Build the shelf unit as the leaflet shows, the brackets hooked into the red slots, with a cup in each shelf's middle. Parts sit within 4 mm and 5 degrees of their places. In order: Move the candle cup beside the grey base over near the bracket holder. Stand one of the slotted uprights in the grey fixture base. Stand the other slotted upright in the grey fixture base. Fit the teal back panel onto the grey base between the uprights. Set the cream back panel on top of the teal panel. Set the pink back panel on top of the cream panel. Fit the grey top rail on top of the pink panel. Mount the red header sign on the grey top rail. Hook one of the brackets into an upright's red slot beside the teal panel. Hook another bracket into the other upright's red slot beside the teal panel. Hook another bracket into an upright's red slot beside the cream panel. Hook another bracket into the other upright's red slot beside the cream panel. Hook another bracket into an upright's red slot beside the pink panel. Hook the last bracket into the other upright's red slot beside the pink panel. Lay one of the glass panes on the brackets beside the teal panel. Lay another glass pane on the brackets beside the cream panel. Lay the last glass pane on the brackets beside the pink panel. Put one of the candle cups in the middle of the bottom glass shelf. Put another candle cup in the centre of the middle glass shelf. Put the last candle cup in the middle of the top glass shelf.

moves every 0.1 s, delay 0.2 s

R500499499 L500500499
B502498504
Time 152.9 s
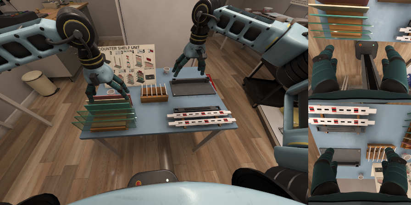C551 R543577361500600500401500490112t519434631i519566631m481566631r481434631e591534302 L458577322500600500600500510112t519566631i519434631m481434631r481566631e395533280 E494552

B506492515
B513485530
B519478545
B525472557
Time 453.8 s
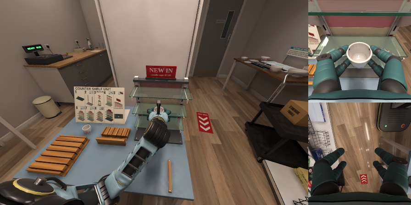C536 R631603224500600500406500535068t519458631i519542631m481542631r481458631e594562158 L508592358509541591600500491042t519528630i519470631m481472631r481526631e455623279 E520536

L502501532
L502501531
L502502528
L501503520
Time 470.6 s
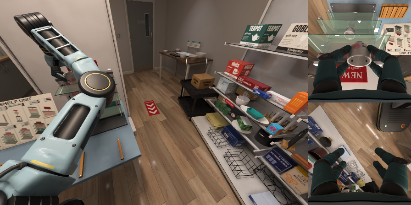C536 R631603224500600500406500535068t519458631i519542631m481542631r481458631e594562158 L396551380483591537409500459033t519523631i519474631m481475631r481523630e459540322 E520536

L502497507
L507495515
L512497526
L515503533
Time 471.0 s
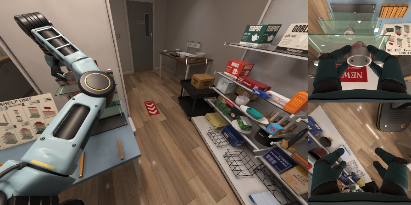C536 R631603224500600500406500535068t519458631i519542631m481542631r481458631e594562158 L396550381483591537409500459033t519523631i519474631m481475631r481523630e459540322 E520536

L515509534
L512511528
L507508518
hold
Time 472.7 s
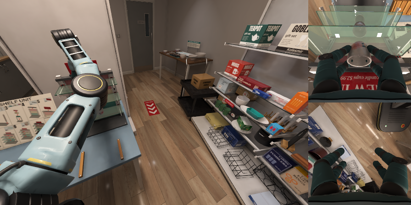C536 R631603224500600500406500535068t519458631i519542631m481542631r481458631e594562158 L402562398485593534409500459033t519523631i519474631m481475631r481523630e453542324 E520536

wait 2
Lt499494499i501510498m501510498r501491498
Lt500499500i500499500m500499500r500501500
Lt500502500i500498500m500498500r500502500
Lt500504500i500496500m500496500r500504500
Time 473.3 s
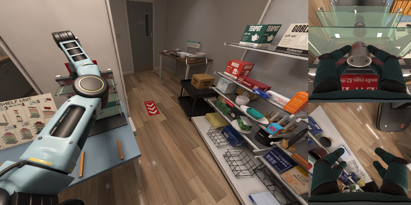C536 R631603224500600500406500535068t519458631i519542631m481542631r481458631e594562158 L402563398485593534409500459033t519524631i519474631m481475631r481523630e453543324 E520536

Lt500511500i500490500m500490500r500511500
Lt500518500i500483500m500483500r500518500
Lt500513500i500488500m500487500r500514500
Li500494500m500493500r500508500
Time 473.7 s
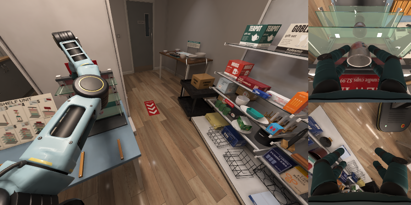C536 R631603224500600500406500535068t519458631i519542631m481542631r481458631e594562158 L402563398485593534409500459042t519528631i519470631m481471631r481528631e453543324 E520536

Lt499501500
hold
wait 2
R499497499 L499497499
R499491499e500491500 L499491499e498492500
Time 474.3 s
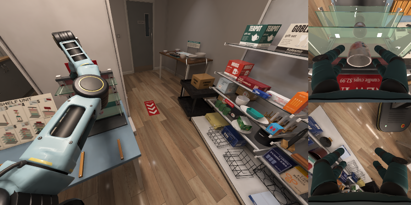C536 R631603224500600500406500535068t519458631i519542631m481542631r481458631e594562158 L402563398485593534409500459066t518541631i519459631m481459631r481541631e453543324 E520536

R499482499e501484501 L499482499e497484500
R500474499e502478501 L499474499e497477500
R500472499e502476501 L499472499e498474500
R500473499e501475501 L500473499e499474500
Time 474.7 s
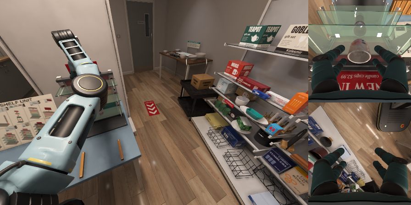C536 R631602224500600500406500535068t519458631i519542631m481542631r481458631e594563158 L402562398485593534409500459066t518541631i519459631m481459631r481541631e452543324 E520536

R499475499e501475501 L500475499e499475500
R499478499e500477500 L500478499e500478500
R499479499e500478500 L499479499e500479500
R499483499e500479500 L499483499e502482501
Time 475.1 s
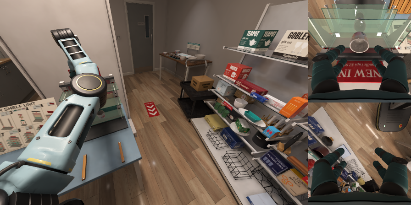C536 R631601224500600500406500535068t519458631i519542631m481542631r481458631e595563158 L402561398485593534409500459066t518541631i519459631m481459631r481541631e452543324 E520536

Re500485500 Le502488502
hold
hold
hold
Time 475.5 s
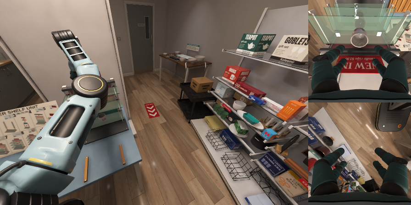C536 R631603224500600500406500535068t519458631i519542631m481542631r481458631e594563158 L402563398485593534409500459066t518541631i519459631m481459631r481541631e452543324 E520536

hold
L496499503
L493499509
L490499514
L489499516
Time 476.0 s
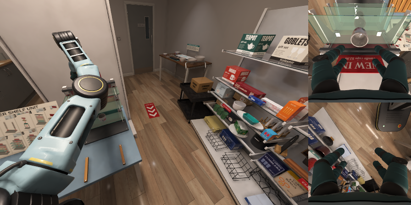C536 R631603224500600500406500535068t519458631i519542631m481542631r481458631e594562158 L402563399485593534409500459066t518541631i519459631m481459631r481541631e452543324 E520536

L490499513500500500500
L493498509
L495498506
L497498506
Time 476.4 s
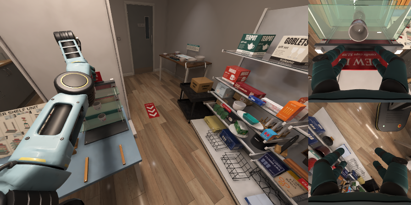C536 R631603224500600500406500535068t519458631i519542631m481542631r481458631e594562158 L399563404485593533409500458066t518541631i519459631m481459631r481541631e443540323 E520536

L496498506
Le462489487
hold
L499500500e483496493
